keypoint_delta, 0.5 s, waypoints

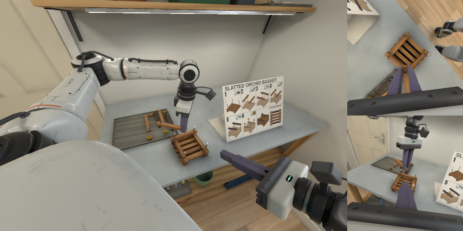R 167 339 204, -51 42 75, 82 0 57, 0. L 47 388 373, -1 100 0, -28 0 -96, 17. Base. Head 43 40. Camera 520, 0 64 77, 100 0 0

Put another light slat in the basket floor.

R500500500 L602503451517500517482500483 B500500500
